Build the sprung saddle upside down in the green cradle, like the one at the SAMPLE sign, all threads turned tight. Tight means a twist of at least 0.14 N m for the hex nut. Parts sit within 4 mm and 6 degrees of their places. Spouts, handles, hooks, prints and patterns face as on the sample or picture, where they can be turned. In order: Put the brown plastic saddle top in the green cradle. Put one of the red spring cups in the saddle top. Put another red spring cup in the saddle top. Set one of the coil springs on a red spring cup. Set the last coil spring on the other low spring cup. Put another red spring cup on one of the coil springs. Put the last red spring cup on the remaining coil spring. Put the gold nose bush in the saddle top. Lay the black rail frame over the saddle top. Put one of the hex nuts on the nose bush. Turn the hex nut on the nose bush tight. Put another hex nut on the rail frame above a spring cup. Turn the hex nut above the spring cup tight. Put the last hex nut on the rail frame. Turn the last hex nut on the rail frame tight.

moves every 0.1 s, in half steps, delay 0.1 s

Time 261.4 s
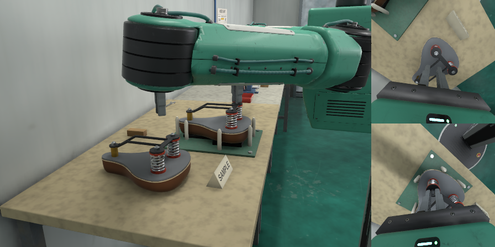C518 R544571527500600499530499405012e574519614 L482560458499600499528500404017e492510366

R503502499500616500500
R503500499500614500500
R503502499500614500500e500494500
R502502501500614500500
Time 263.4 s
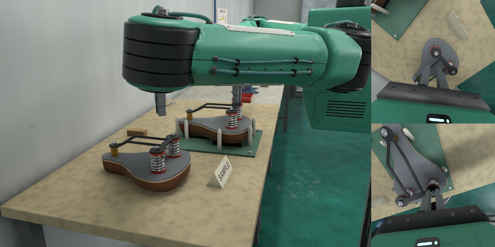C518 R545571527501600499567500574012e574511614 L482560458499600499528500404017e492511366

R500500500500612500500e500492500
R499500502500606500500
R501500503500568500500
R502500501500526500500
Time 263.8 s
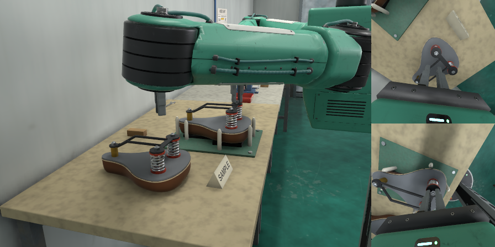C518 R545571527501600499600499506012e575510614 L482560458499600499528500404017e492511366

hold
hold
R502500501500500500510
R502500501500496500508
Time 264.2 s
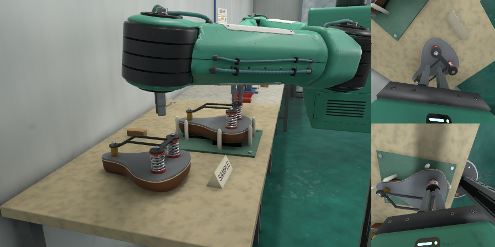C518 R545571527501600499600499501012e574510614 L482560458499600499528500404017e492511366

R502500501500474500500
R502498501500446500500
R502498501500418500500e500504500
R503498499500398500500
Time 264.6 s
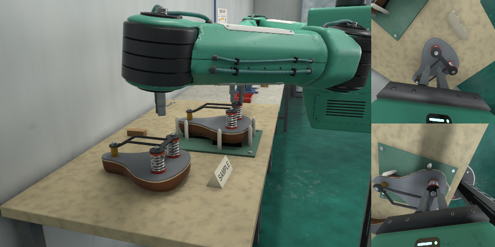C518 R544571527501600499596499528020e574511614 L482560458499600499528500404017e492511366

R503498499499390502500
R503498499499386502500e501508503
R502498501500386500500
R502498501500386500500
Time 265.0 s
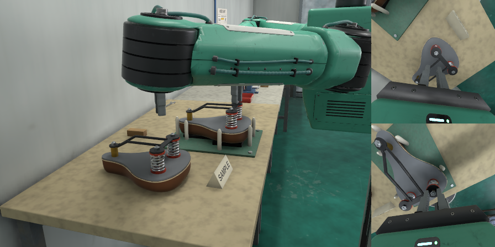C518 R545571527500600499547500588020e574512614 L482560458499600499528500404017e492511366

R502500501500384500500
R502500501500386500500e500504500
R501498498500388500500
R501496498499386502500
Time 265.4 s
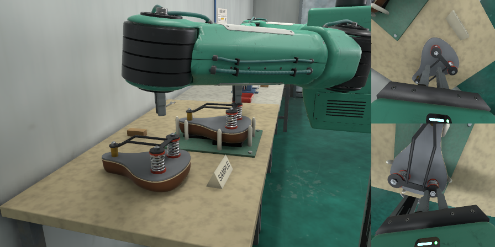C518 R544571527501600500465501594020e574514614 L482560458499600499528500404017e492511366

R503498499497386501500
R504500501500386500500e501508503
R502500501500386500500
R502498501500386500500
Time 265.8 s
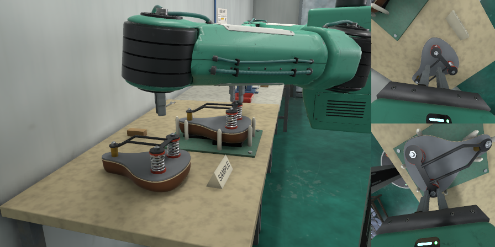C518 R544571527500600499407500537020e574516614 L482560459499600499528500404017e492510366

R502498501500388500500e500508500
R503498499500386500500
R503500499500384500500
R502500501500386500500e500506500
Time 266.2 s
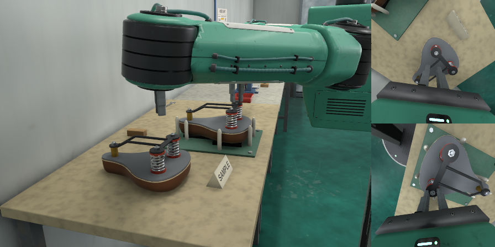C518 R544571527501600499410500456020e574517614 L482560458499600499528500404017e492510366

R502498501500388500500
R503498499500388500500
R503498499500386500500
R502498501500386500500e500506500
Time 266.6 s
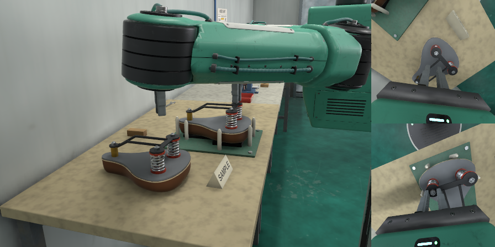C518 R544571527501600500472500404020e574519614 L482560458499600499528500404017e492510366

R502498501500386500500
R502498501500394500500
R503498499500432500500
R503500499500476500500
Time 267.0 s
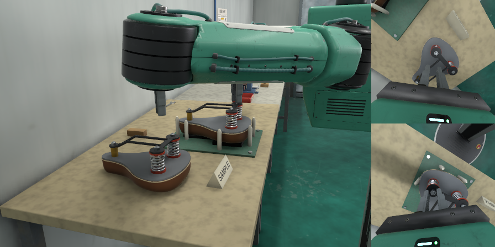C518 R544571527501600500542499409020e574520614 L482560458499600499528500404017e492510366

hold
hold
R502498501499500502480
hold
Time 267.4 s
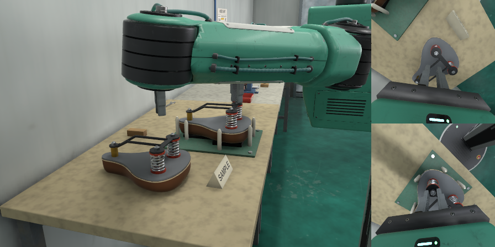C518 R544571527501600500551499414018e574520614 L482560458499600499528500404017e492510366

hold
hold
R502498501500506500500
R502498501500526500500e502492501
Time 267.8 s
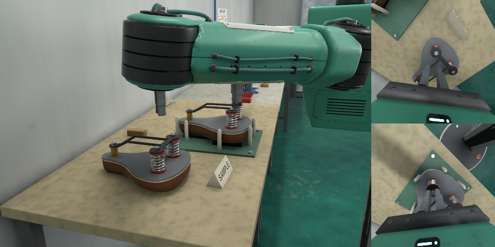C518 R544571527500600499550499413012e574520614 L482560458499600499528500404017e492510366

R502498501500552500500
R502498501500582500500
R502498501500604500500
R502498501500612500500e502490501
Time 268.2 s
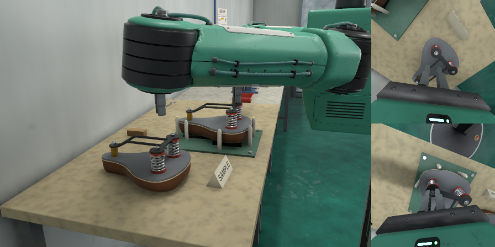C518 R544571527500600500497500400012e574519614 L482560458499600499528500404017e492511366

R502498501500614500500
R502498501500614500500
R502498501500612500500
R502498501500612500500e500496500
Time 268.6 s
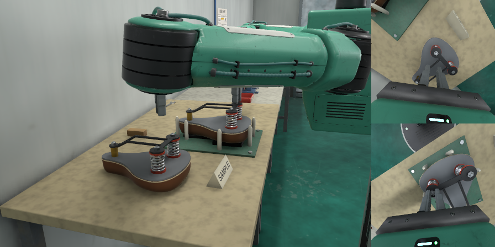C518 R544571527501600499431500427012e574517614 L482560458499600499528500404017e492511366

R502498501500614500500
R503498499500616500500e500492500
R503500499500614500500
R503498499500614500500e502490501
